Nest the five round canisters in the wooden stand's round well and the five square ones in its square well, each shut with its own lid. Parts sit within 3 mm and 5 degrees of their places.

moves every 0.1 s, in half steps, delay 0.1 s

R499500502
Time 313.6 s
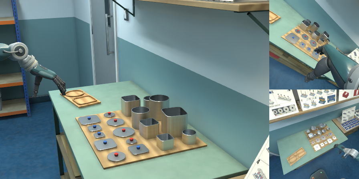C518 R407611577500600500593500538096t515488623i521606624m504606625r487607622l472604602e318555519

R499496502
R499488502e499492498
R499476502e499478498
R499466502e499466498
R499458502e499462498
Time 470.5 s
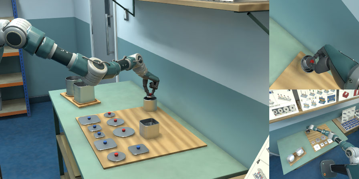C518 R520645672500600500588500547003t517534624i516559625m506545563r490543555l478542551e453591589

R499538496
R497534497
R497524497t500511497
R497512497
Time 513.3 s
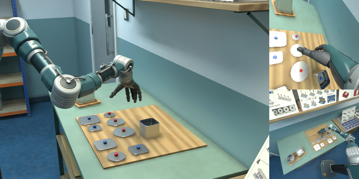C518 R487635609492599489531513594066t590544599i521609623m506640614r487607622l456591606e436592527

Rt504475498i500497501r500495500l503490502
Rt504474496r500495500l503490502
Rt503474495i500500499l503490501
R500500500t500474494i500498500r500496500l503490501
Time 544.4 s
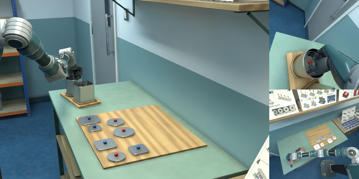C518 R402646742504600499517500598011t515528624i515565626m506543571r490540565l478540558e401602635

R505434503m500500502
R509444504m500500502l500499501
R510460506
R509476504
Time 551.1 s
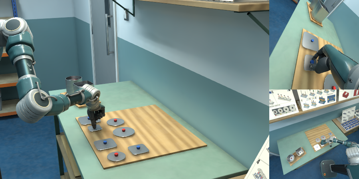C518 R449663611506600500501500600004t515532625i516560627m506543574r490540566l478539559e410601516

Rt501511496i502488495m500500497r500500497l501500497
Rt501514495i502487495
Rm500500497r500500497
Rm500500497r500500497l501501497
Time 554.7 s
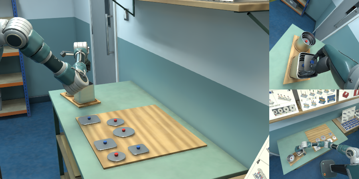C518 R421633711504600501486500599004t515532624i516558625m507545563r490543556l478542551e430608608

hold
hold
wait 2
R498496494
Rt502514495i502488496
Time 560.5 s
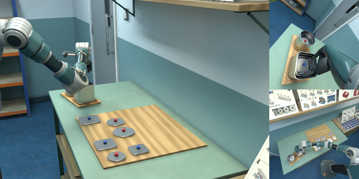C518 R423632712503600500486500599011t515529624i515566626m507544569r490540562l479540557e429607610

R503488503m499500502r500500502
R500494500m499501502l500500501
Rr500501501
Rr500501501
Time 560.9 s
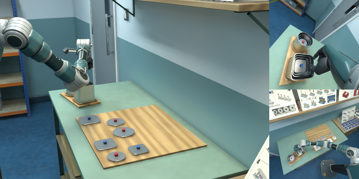C518 R424629713503600500486500599010t515529624i515566626m506542573r490539565l478539560e430606612

Rm500501501
hold
R499494490500502500500t500497500i500503499
R504486476
R512484451500504500500i500502500
R522490426500508500500
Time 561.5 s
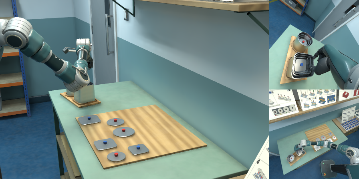C518 R424628711503600500487500599014t515527624i515567625m506544574r490540566l479539560e431606610

R529502406500510500500
R531510397500512500500
R533514394500514500500e519512398
R533514396500516500500e510510396
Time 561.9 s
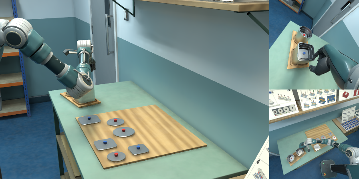C518 R430628693503600500494500600015t515526624i515568626m506544574r490540566l479539560e437608592

R531516397498516501500e504506396
R531518395498516501500e495504394
R533518394498516501500e485504392
R533516394498518501500
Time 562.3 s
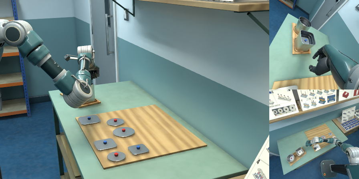C518 R437631671503600500505500600015t515526624i515568626m506544574r490540566l479539560e438610569

R533516394500518500500
R531518395500518500500
R531518395498520501500
R531518395498520501500
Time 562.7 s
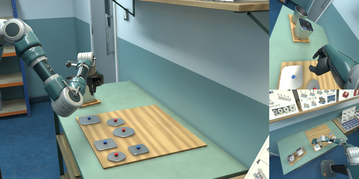C518 R445635649502600500518499598015t515526624i515568626m506544574r490540566l479539560e431610547

R533518394500518500500
R533516396500518500500
R531516397498520501500
R531518397498520501500
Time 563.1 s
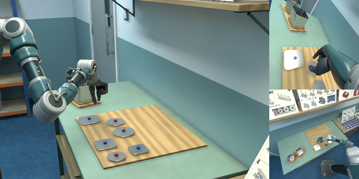C518 R452638626502600500532499595015t515526624i515568626m506544574r490540566l479539560e418607527

R531518397500520500500
R531518397500518500500
R532516399500518500500
R532516399499518498500e446472460
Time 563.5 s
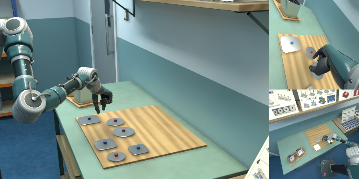C518 R459642604501600500546499589015t515526624i515568626m506544574r490540566l479539560e404600513

R530518399498518501500e450474467
R530518399498518501500
R532516399500516500500
R532516399500514500500e461496492
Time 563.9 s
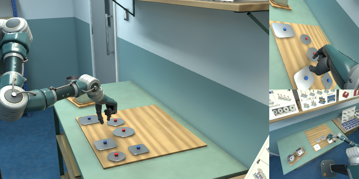C518 R466645581501600499557500582015t515526624i515568626m506544574r490540566l479539560e393594505

R532516399500514500500e457522509
R528518402500514500500e466524513
R529520404500512500500e483506505
R529522406500512500500e492510508
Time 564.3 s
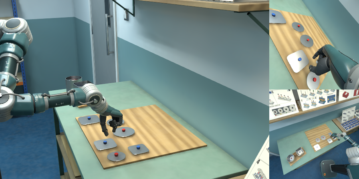C518 R474649559501600500566499576015t515526624i515568626m506544574r490540566l479539560e385595505

R523524422498510499500e496520516
R514524451498506499500e501518512
R506518476e506508507
R502510491500502500500
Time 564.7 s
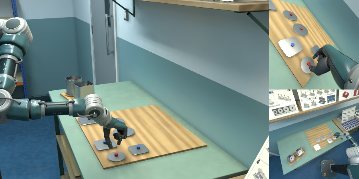C518 R479654542501600500571499571015t515526624i515568626m506544574r490540566l479539560e383597507

hold
hold
hold
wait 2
R499500504
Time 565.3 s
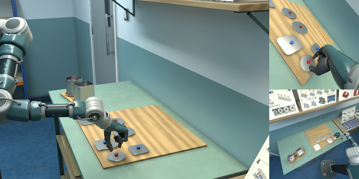C518 R479655541501600500571499570015t515526624i515568626m506544574r490540566l479539560e383598507

R498500507
hold
hold
hold
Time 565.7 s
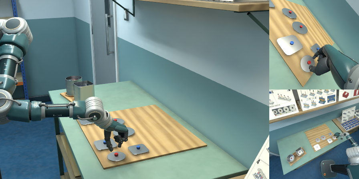C518 R479655542501600500571499570015t515526624i515568626m506544574r490540566l479539560e383598507

R501506502
R501514504
R502524506500498500500
R502528506
R501526504
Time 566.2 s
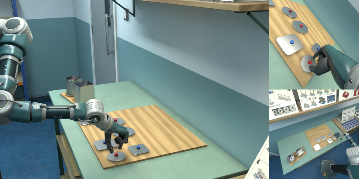C518 R480658542501600500571499571015t515526624i515568626m506544574r490540566l479539560e384599508

R499518502
R498510501
hold
R499500502
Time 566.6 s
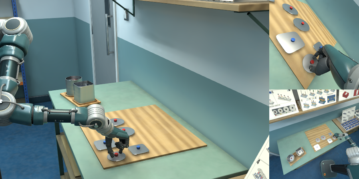C518 R480663542501600500571499571015t515526624i515568626m506544574r490540566l479539560e385601510

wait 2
Rt500505500i500494500
hold
Ri500494500
Rt500504500i501494500
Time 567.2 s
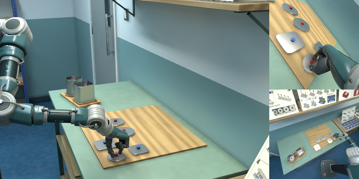C518 R480663542501600500571499571010t515529624i515564626m506544574r490540566l479539560e385601510

Ri501494500
Rt500503500i501494500
Rt500501500i500497499
Rt501505498i501493497m500500499r500500499l500500499
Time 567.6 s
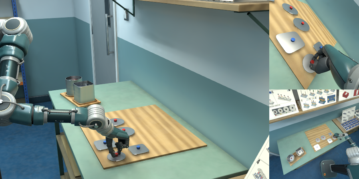C518 R480663542501600500571499571005t515532624i516560626m506544574r490540566l479539560e385601510

Rt501510497i502489496m500500497r500500497l501500497
Rt501513496i502487495
Ri502488496m500500497r500500497
Rt501513496m500500497r500500497l501500497
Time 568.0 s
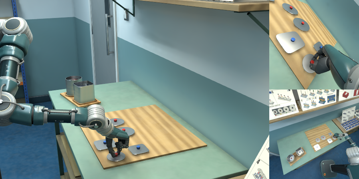C518 R480663542501600500571499571004t515532624i516558625m506544572r490540564l479539558e385601510

Rm500500497
Rm500500497r500500497
Rm500500497r500500497l500500498
R499490502
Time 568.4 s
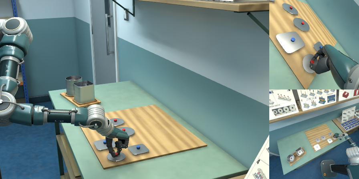C518 R480663542501600500571499571003t515533624i516558625m506544569r490540560l479539555e385601510

R499474502m500500497r500501498l500501498
R496450507500498500500
R493426514500496500500m500500497r499501498
R488416532500494500500m500501498r499501499l500501499e499490490
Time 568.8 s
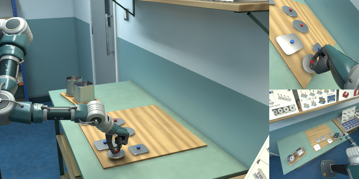C518 R480658542501600500570499571003t515533624i516558626m506544565r491541558l479540553e384599508

R479418553500494500500e497508505
R470434576498494501500e500510508
R464454592498494501500t502512497m500500499r500501499l500501499e506510509
R460474601501492502500e510516514
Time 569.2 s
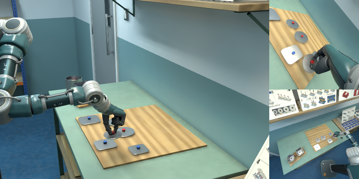C518 R476641553501600499567500574004t515533624i516558626m506545563r490541557l478541552e383598507

R459486604501492502500
R459492606500492500500
R459494604500490500500
R457494604502490499500e531522523
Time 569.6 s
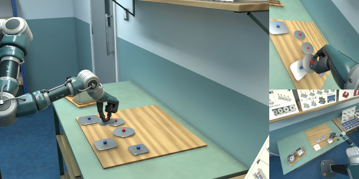C518 R468637575501600499563500578004t515533624i516558626m506545563r490542556l478542551e386602511

R457494606500490500500
R459494606500490500500
R459494606500490500500
R459494606500490500500e562514533
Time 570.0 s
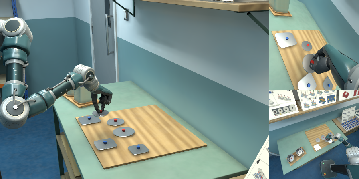C518 R459636597501600499557500582004t515533624i516558626m506545563r490542556l478542551e393608518

R457494606500490500500e576504532
R457494604500490500500e567516551
R457494604502490501500e552532573
R457492604502490501500
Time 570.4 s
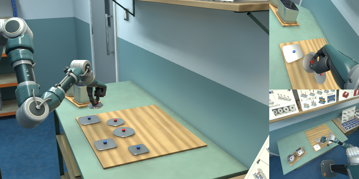C518 R450636619501600499551500586004t515533624i516558626m506545563r490542556l478542551e406612527

R457494604500490500500
R457494604500490500500
R459494604500490500500
R459492604500490500500
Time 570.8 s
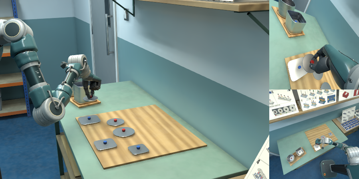C518 R441635642500600500544500590004t515533624i516558626m506545563r490542556l478542551e415619546

R457492604502490499500
R456492602502490499500
R456494600502490499500
R456492600502490501500
